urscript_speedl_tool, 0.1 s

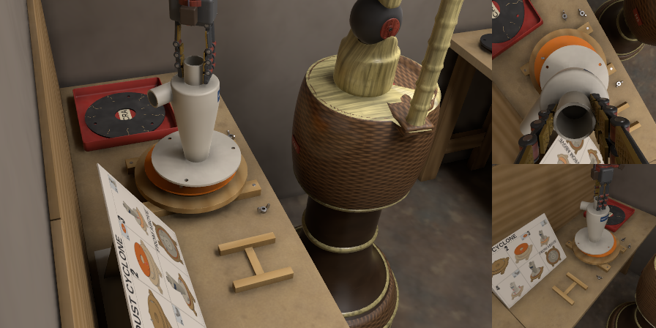R -86 626 1047, 0 100 -1, 98 0 -19, 47. Camera 992, 3 65 76, 100 -5 0

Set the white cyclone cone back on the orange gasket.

speedl(in_tool([0.077, -0.057, 0.038, 0.00, 0.00, 0.00]), a=5)
rq_move(182)
